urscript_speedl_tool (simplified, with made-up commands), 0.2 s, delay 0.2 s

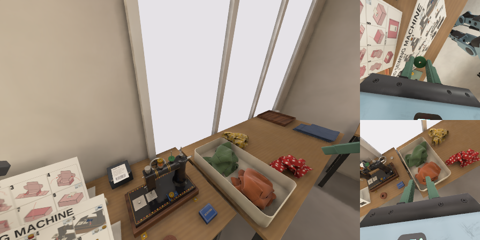R 415 215 251, -16 73 66, 97 1 23, 30. L -406 322 99, 1 100 0, 64 -1 -77, 30. Base. Camera 1463, 0 45 89, 100 0 0

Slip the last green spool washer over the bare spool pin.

right: speedl(in_tool([0.000, 0.000, 0.000, 0.00, 0.00, 0.00]), a=5)
right: rq_move(186)
left: speedl(in_tool([0.148, -0.023, -0.026, -0.03, 0.02, 0.48]), a=5)
left: rq_move(194)
set_base([0.000, 0.000, 0.00])
